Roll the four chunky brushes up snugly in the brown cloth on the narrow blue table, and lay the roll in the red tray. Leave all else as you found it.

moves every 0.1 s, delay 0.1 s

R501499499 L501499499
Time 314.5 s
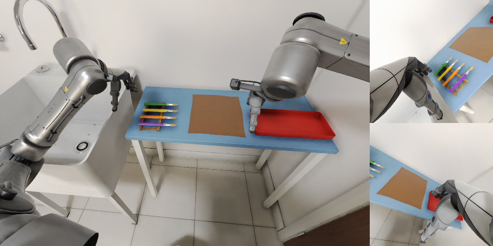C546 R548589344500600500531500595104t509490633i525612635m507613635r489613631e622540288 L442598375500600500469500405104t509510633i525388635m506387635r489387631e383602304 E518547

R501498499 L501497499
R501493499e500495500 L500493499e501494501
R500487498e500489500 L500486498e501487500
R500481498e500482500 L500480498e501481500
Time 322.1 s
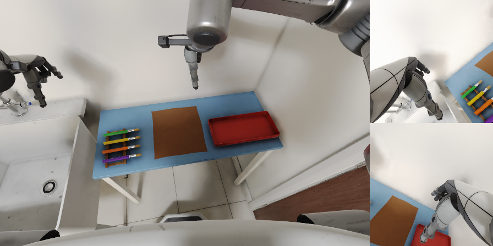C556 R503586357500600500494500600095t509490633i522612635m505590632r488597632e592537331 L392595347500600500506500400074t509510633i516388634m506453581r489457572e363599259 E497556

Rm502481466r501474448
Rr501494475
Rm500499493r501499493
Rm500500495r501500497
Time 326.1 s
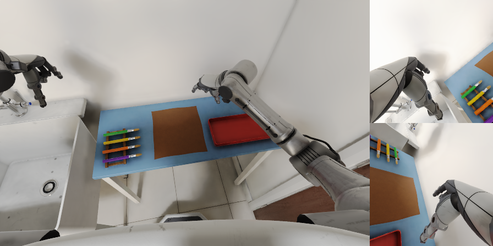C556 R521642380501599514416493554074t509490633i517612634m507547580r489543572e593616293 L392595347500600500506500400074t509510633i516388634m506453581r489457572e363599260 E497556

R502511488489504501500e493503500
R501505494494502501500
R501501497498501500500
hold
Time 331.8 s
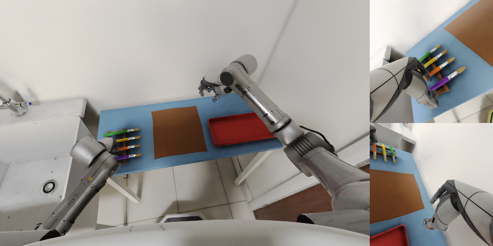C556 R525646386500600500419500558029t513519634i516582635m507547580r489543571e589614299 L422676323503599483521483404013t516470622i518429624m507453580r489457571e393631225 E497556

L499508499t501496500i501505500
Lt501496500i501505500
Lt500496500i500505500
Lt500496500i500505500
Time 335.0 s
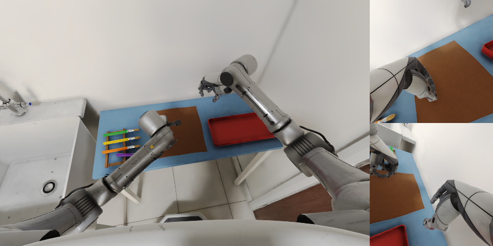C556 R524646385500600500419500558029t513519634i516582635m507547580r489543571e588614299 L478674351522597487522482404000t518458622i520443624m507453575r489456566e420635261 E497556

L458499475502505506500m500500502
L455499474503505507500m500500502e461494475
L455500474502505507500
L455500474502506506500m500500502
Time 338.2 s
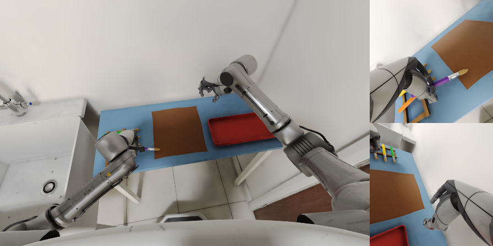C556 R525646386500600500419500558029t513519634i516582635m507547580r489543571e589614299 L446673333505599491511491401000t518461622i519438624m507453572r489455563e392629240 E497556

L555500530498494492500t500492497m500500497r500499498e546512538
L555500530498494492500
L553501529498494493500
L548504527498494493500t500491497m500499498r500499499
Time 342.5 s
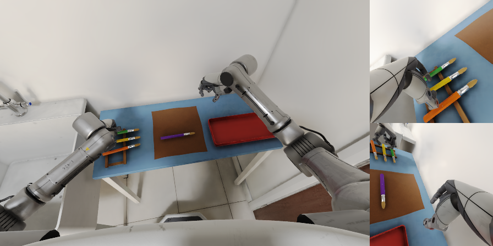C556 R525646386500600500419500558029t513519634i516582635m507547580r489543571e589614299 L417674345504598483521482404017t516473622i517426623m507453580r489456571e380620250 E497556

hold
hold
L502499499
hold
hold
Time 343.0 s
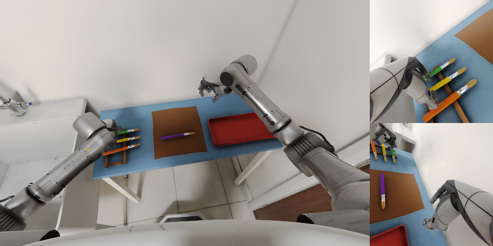C556 R525646386500600500419500558029t513519634i516582635m507547580r489543571e589614299 L417674345504598483521482404017t516473622i517426623m507453580r489456571e380620250 E497556

hold
L500506499t500497500i500503500
L500513499t501496500i501504500
L501516499t501496500i501504500
L500513499t501496500i501504500e502501501
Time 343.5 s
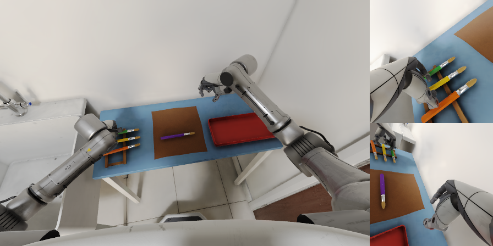C556 R525646386500600500419500558029t513519634i516582635m507547580r489543571e589614299 L417677345504598483521482404014t516471622i518428623m507453580r489456571e381621249 E497556

L500508499t501496500i500504500
Lt501496500i500504500
Lt501496500i500504500
Lt500496500i500504500
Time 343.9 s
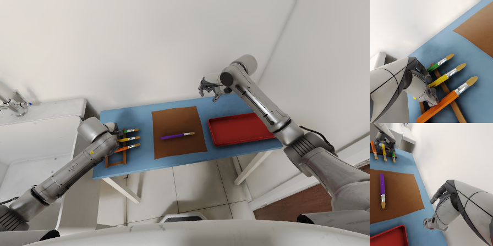C556 R525647386500600500419500558029t513519634i516582635m507547580r489543571e589614299 L417681345504598483521482404007t517466622i518433623m507453580r489456571e382621249 E497556

Lt501496500i501504500
Lt501496500i501505500
Lt500499500i500501500
L501498499t500497499i500503498m500500499r500500499
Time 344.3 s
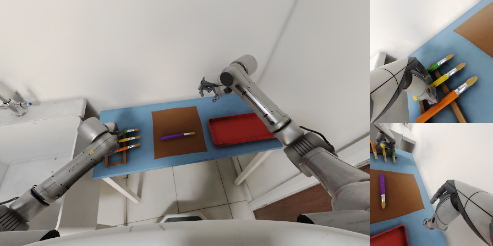C556 R525647386500600500419500558029t513519634i516582635m507547580r489543571e589614299 L417681345504598483521482404002t518462622i519437624m507453580r489456571e382621249 E497556

L501491499t501494498i501506497m500500496r500500497
L502483500t500493497i501507496
L510479502500500499500t501492497i501507497m500500497r500500497
L522481505501500498500t501492497m500500497r500500497
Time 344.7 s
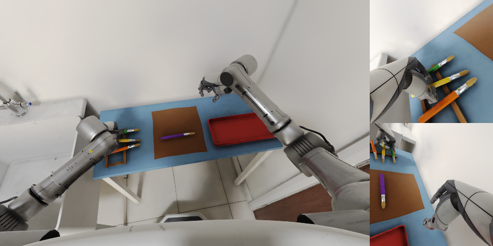C556 R525647386500600500419500558029t513519634i516582635m507547580r489543571e589614299 L417679345504598483521482404000t518462622i519438623m507452578r489456569e381621249 E497556

L539488510501499497500t501492498m500500497r500500497
L553495514501499496500t500493498m500500497r500500497
L560499515501499495500m500500497r500499497e536514526
L561500515501499494500e537513526
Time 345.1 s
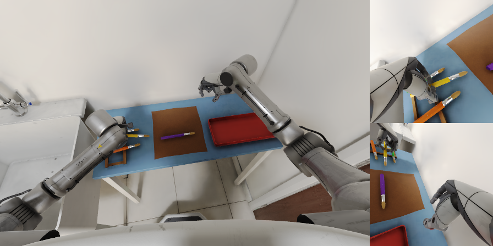C556 R525646386500600500419500558029t513519634i516582635m507547580r489543571e589614299 L432673349508598484521483404000t518461622i519438623m507452573r489456565e389624256 E497556

L560500515501498494500m500500497r500499497e539511524
L560500515501498494500e541510523
L561500514502499494500t500493497m500500497r500499498e542507522
L558501514502499495500
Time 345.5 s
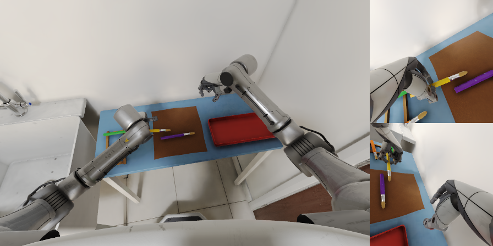C556 R524646386500600500419500558029t513519634i516582635m507547580r489543571e589614299 L457673356517597485522482404000t518461622i519438623m507452570r489455562e404629266 E497556

L553504513501499495500
L544508511501499495500t500493497m500499499r500499499
L527515506
L511519501
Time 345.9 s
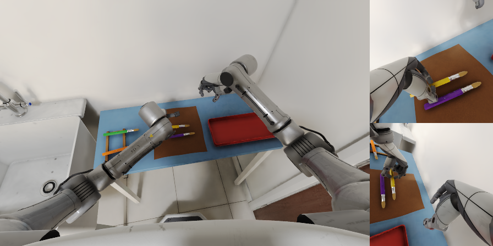C556 R524646385500600500419500558029t513519634i516582635m507547580r489543571e588614299 L479675362524596487522481404000t518461622i519438623m507452568r489454561e420631272 E497556

L501517499
L499511499
L499505499
L499501499
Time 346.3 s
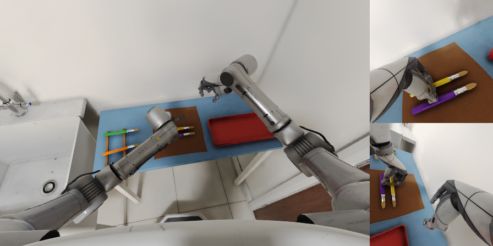C556 R524646385500600500419500558029t513519634i516582635m507547580r489543571e588614299 L483682362525596487522481404000t518461622i519438623m507451568r489454560e424632272 E497556

hold
hold
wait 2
L498499499
hold
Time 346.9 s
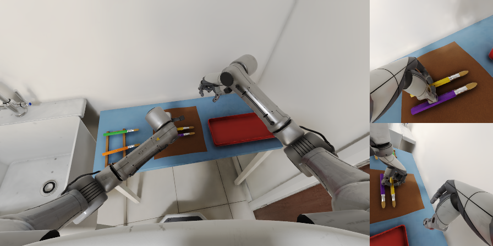C556 R524646385500600500419500558029t513519634i516582635m507547580r489543571e588614299 L482682362525596487522482404000t518461622i519438623m507451568r489454560e423632272 E497556

hold
hold
Lt500496499i500503499
Lt500501500i500501500
L500498499i500499500
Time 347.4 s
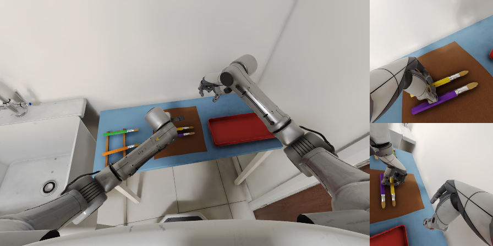C556 R524646385500600500419500558029t513519634i516582635m507547580r489543571e588614299 L482682362525596487522482404000t518461622i519438623m507451568r489454560e423632272 E497556

L500496499t500501500
L499490500t500501500i500498500
L498483499i500498500e495497505
L492478496500499501500t499505500i499495500m500500501r500500501e490497503
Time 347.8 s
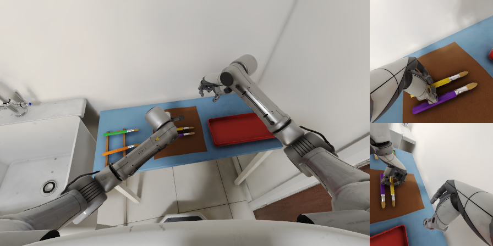C556 R524646385500600500419500558029t513519634i516582635m507547580r489543571e588614299 L482681362525596487522482404002t518462622i519437623m507451568r489454560e423632272 E497556

L483479491t499508500i499492500m500501506r500502505
L467486483499499503500t499509500i499491500m500502508r500503507
L453495476499499504500m500502508r500503507
L445500473498499505500m499500506r500501506
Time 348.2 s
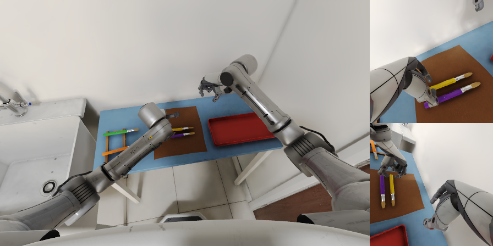C556 R524646385500600500419500558029t513519634i516582635m507547580r489543571e588614298 L475673359523597488524482405012t516469622i518429623m507453573r489456564e416631270 E497556

L443501473498499506500m499500505r500500504e461496474
L444500473498498506500e461493474
L444500473498498506500m500500502e462491473
L444500473498498505500r500500501
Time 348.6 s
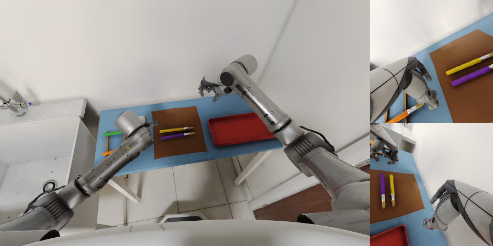C556 R525646386500600500419500558029t513519634i516582635m507547580r489543571e589614299 L452673348516598486527482405016t516472622i518426623m506453580r489457571e401630258 E497556

L445501473498499505500
L449501475499499505500
L456500478499499505500
L469499484499499504500
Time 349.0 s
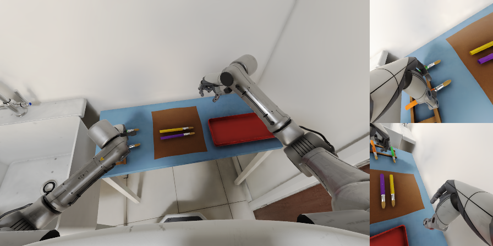C556 R525646386500600500419500558029t513519634i516582635m507547580r489543571e589614299 L429674338509598485530483406017t516472622i518426623m507453580r489457571e387626245 E497556

L480500490
L491500495
hold
hold
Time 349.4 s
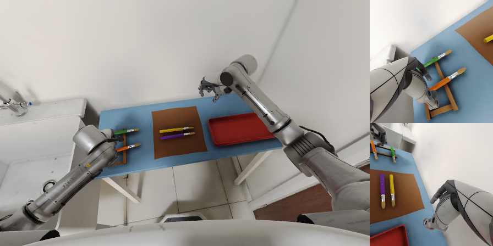C556 R525646386500600500419500558029t513519634i516582635m507547580r489543571e589614299 L419674333506598484532483407017t516472622i518426623m507453580r489457571e382623239 E497556

hold
hold
L502499499
Le499499505
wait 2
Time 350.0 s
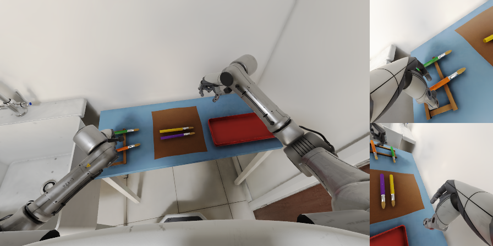C556 R525646386500600500419500558029t513519634i516582635m507547580r489543571e589614299 L420674333506598484532483407017t516472622i518426623m507453580r489457571e382623239 E497556

hold
L500506499t501497500i500503500
L501513499t501495500i500504500
L501516499i500504500
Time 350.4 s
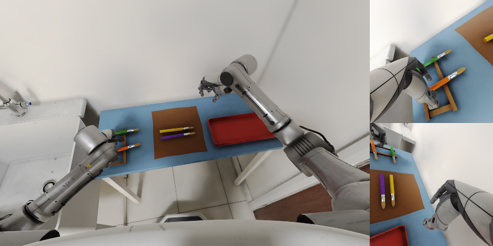C556 R525646386500600500419500558029t513519634i516582635m507547580r489543571e589614299 L420676333506598484532483407015t516471622i518427623m507453580r489457571e381623239 E497556

L500513499t501495500i501505500
L500508499t501495500
Lt501495500i501505500
Lt501495500i500505500
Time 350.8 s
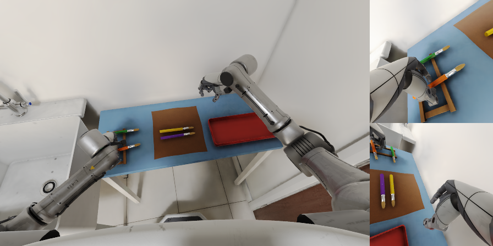C556 R525646386500600500419500558029t513519634i516582635m507547580r489543571e589614299 L420681333506598484532483407006t517465622i519432623m507453580r489457571e383624238 E497556

Lt501495500
Lt501495500i500505500
Lt500499499i500501499
Lt500497499i501504498m500500499r500500498
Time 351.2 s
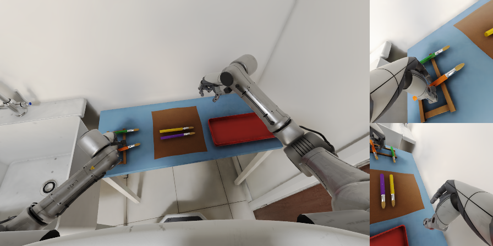C556 R525646386500600500419500558029t513519634i516582635m507547580r489543571e589614299 L420681333506598484532483407000t518461623i519436624m507453580r489457571e383624238 E497556

L500498499t500494497i501507496m500500496r500500497
L501491499t500493498r500500497
L502483500t501492497m500500496r500500497
L511479506500500499500t500492497i501506498m500500497r500500497
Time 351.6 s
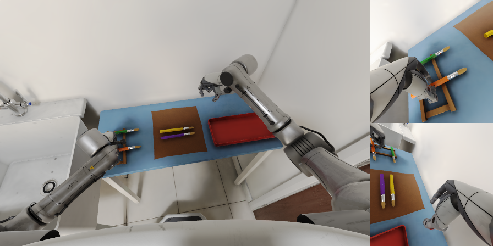C556 R525646386500600500419500558029t513519634i516582635m507547580r489543571e589614299 L420678333506599484532483407000t518460622i519437623m507453576r489456568e383624238 E497556

L523481514500500498500t500492497m500500497r500500497
L538488523501501497500t500493498m500500497r500500497e520508533
L549496530501502496500t500493497m500500497r500499497e528510538
L554499533501502495500e535510540
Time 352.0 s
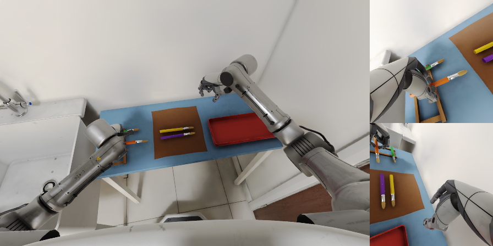C556 R525646386500600500419500558029t513519634i516582635m507547580r489543571e589614299 L431672340509598485530482406000t518460622i519437623m507453573r489456565e387625246 E497556

L555499534501501494500t500493497m500500497r500499497e538509539
L555500533502501494500e538506537
L555500532502502495500e538503536
L555500532502502495500t500493497m500499498r500499499e540500535
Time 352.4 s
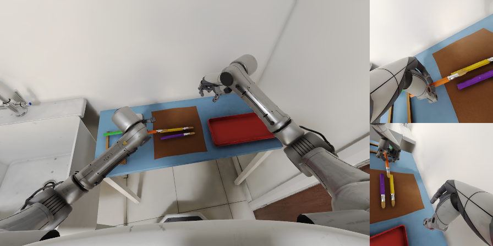C556 R524646386500600500419500558029t513519634i516582635m507547580r489543571e589614299 L454673354516598485527481406000t518460622i519437623m507453570r489455562e401629262 E497556

L554500533502502494500e540498534
L550503531502501494500e538496530
L543507526502501495500e534496525
L527514516e523498514
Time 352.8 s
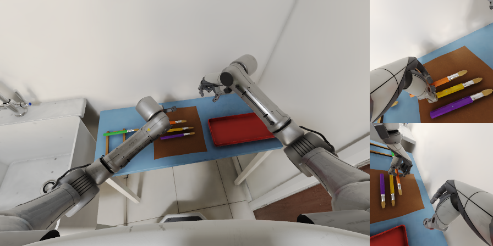C556 R524646385500600500419500558029t513519634i516582635m507547580r489543571e588614298 L476674368523596486523481405000t518460622i519437623m507452568r489454561e417629276 E497556

L511520506e513500504
L502518500
L499512499
L498506499
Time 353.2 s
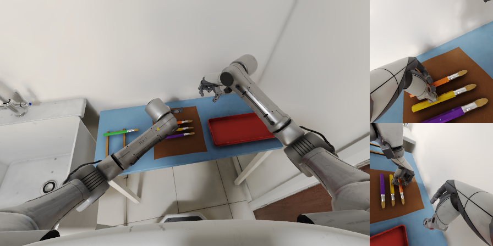C556 R524646385500600500419500558029t513519634i516582635m507547580r489543571e588614298 L481681371524596487522481404000t518460622i519437623m507452568r489454561e424628279 E497556

L499502499501500500500
Lt500493497m500499500r500499499
Lt500493497
Lt500493497
Lt500493497
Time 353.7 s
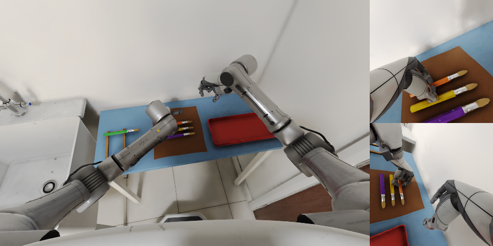C556 R524646385500600500419500558029t513519634i516582635m507547580r489543571e588614299 L481682371524596488522482404000t518460622i519437623m507451568r489453560e425629278 E497556

L498499499t500493497
Lt500493497
L498499499t500493497
Lt500493497
Lt500493497
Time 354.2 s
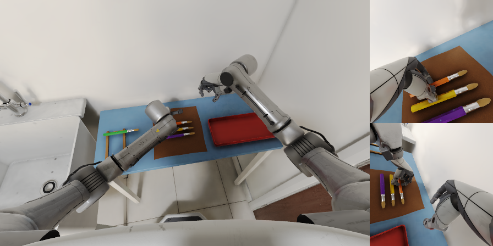C556 R524646385500600500419500558029t513519634i516582635m507547580r489543571e588614298 L481682371524596488522482404000t518460622i519437623m507451568r489453560e424629278 E497556

Lt500493497
Lt500496499i501503499
L500498499t500500501i500501500
Lt500501500i500499500
L500497499
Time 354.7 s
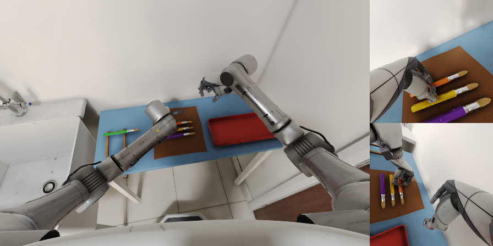C556 R524646385500600500419500558029t513519634i516582635m507547580r489543571e588614298 L481682371524596488522482404000t518461623i519437623m507451568r489453560e424629278 E497556

L501495499501505503500t500501499i500498500
L502492500502513508500t500502500
L504489502503520513500t499505500i499495500m500500501r500500501
L505488503503524515500t499509500i499492500m500501505r500502505
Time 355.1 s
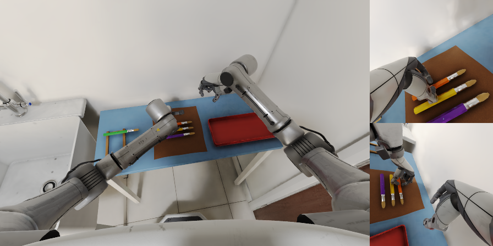C556 R524646385500600500419500558029t513519634i516582635m507547580r489543571e588614299 L481680371516598487512485402003t518462622i519435623m507451568r489453560e423627280 E497556

L504490503503525511500t499509500i499492500m500502508
L501494502503527505500t499507500m500502508r500501506e481485516
L500497502502528500500m500500506r500501506
L498498503502529498500m500500504r500501506
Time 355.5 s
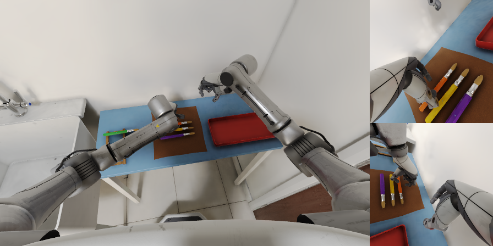C556 R524646385500600500419500558029t513519634i516582635m507547580r489543571e588614298 L481678372497599490477489403015t516471622i518427623m507453576r489455566e418622287 E497556

L498498504502530497500m500500503
L498499504502530497500m500500502
L499499504502529497500
L499499504502529497500
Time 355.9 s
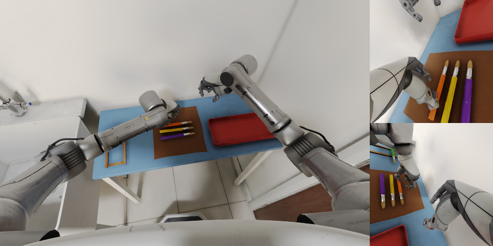C556 R524646385500600500419500558029t513519634i516582635m507547580r489543571e589614298 L481678374496600494439493421016t516472622i518426624m507453580r489456571e409615293 E497556

L499499504502529497500
L498499504502530497500
L498501503502529497500
L499505503501527496500
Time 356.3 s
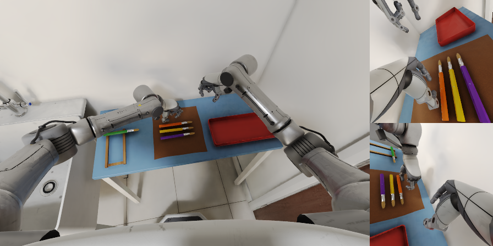C556 R524646385500600500419500558029t513519634i516582635m507547580r489543571e589614298 L481678376497600499412497453017t516472622i518426624m507453580r489456571e405604301 E497556

L500508499501522496500
L501509492501517495500
L502507484501511496500
L502503479500505498500
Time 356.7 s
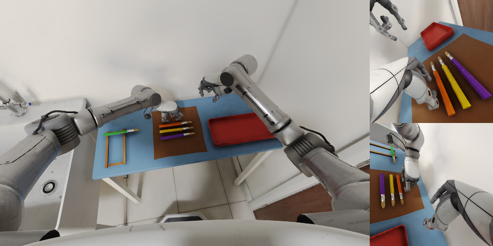C556 R524646385500600500419500558029t513519634i516582635m507547580r489543571e588614298 L481682375503600501402503481017t516472622i518426624m507453580r489456571e407599306 E497556

L503499477
L504499476
L503499478
L503500481
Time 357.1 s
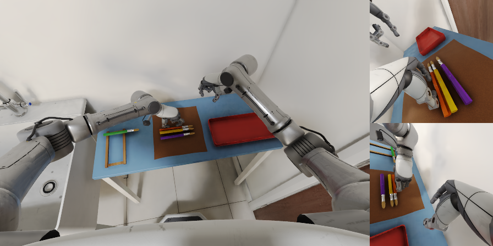C556 R525646385500600500419500558029t513519634i516582635m507547580r489543571e589614298 L483682366504600501401504483017t516472622i518426624m507453580r489456571e403602302 E497556

L502500487
L501499493
hold
hold
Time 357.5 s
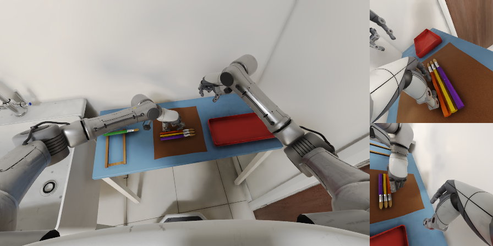C556 R524646385500600500419500558029t513519634i516582635m507547580r489543571e589614298 L483682362504600501401504483017t516472622i518426624m507453580r489456571e400603300 E497556

hold
hold
hold
L500496501
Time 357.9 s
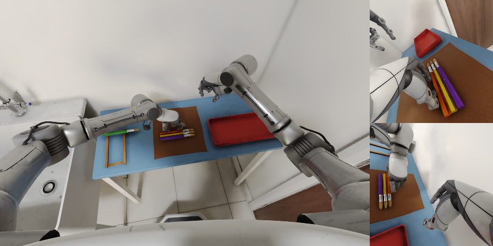C556 R524646385500600500419500558029t513519634i516582635m507547580r489543571e589614298 L483682362504600500401504483017t516472622i518426624m507453580r489456571e400603300 E497556

L499491502
L499484501
L497479499500499500500
L486480498499491501500
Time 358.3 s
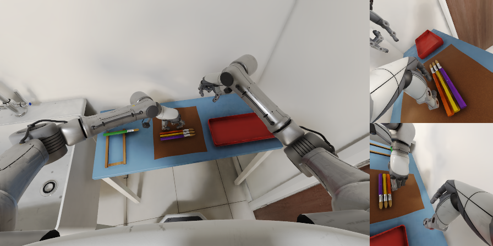C556 R524646385500600500419500558029t513519634i516582635m507547580r489543571e589614298 L483678363504600500401504483017t516472622i518426624m507453580r489456571e399602300 E497556

L473485497498482502500
L462493495497475502500
L456498494496471502500
L453501494496469502500
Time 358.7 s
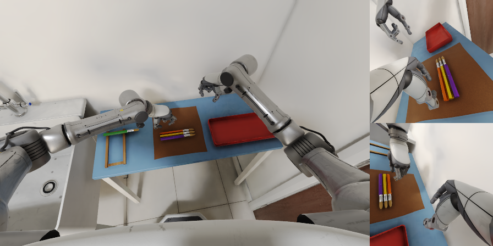C556 R524646385500600500419500558029t513519634i516582635m507547580r489543571e589614298 L471673362501600498410500457017t516472622i518426624m507453580r489456571e390601294 E497556

L454501494497468503500
L454501494497468503500
L453501495496469503500
L453501495496469503500
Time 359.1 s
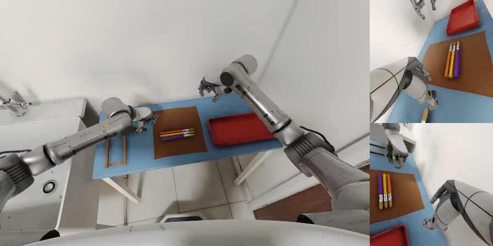C556 R525646385500600500419500558029t513519634i516582635m507547580r489543571e589614299 L452673360500600493437495422017t516472622i518426624m507453580r489456571e381607279 E497556

L453501495496469503500
L453501495497468503500
L453501495496468504500e497507481
L454501494496469504500e498505485
